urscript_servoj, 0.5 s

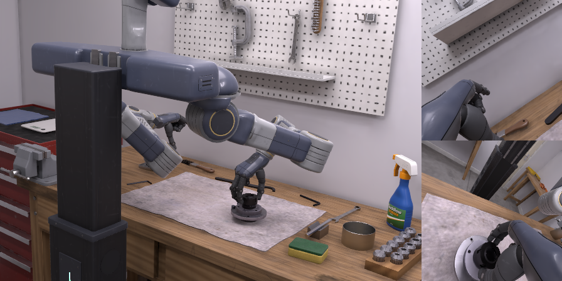R joints 27 70 -86 68 104 -101 -112, 430 -112 74, 1 0 -100, -91 42 -1, 53, tips 16 12 124, 24 80 125, 7 80 125, -10 41 60, -21 39 55. L joints -24 46 80 94 27 -79 -70, 601 300 161, 58 -22 -78, -79 10 -61, 69, tips 15 10 123, 15 -104 124, 6 -43 75, -10 -41 67, -21 -39 59. Torso joints 678. Base. Camera -932 -956 677, 78 57 -26, 60 -80 4
servoj([0.4754, 1.2289, -1.5045, 1.1954, 1.8149, -1.7605, -1.9506]) # right
rq_move(114) # right
set_thumb([0.016, 0.012, 0.124]) # right
set_index([0.024, 0.080, 0.125]) # right
set_middle([0.007, 0.080, 0.125]) # right
set_ring([-0.010, 0.041, 0.060]) # right
set_little([-0.021, 0.039, 0.055]) # right
servoj([-0.4178, 0.8035, 1.3946, 1.6445, 0.4631, -1.3870, -1.2144]) # left
rq_move(73) # left
set_thumb([0.015, 0.010, 0.123]) # left
set_index([0.015, -0.104, 0.124]) # left
set_middle([0.006, -0.043, 0.075]) # left
set_ring([-0.010, -0.041, 0.067]) # left
set_little([-0.021, -0.039, 0.059]) # left
set_torso([0.678])
set_base([0.000, 0.000, 0.0000])

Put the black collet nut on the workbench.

servoj([0.7314, 1.1318, -1.4776, 1.4261, 1.7536, -1.4707, -1.3972]) # right
set_thumb([0.016, 0.013, 0.124]) # right
set_middle([0.006, 0.080, 0.125]) # right
set_ring([-0.010, 0.040, 0.063]) # right
set_little([-0.021, 0.039, 0.058]) # right
servoj([-0.4176, 0.8036, 1.3946, 1.6459, 0.4633, -1.3883, -1.2138]) # left
rq_move(72) # left
set_index([0.015, -0.104, 0.125]) # left
set_middle([0.006, -0.043, 0.074]) # left
set_base([0.000, 0.000, 0.0001])
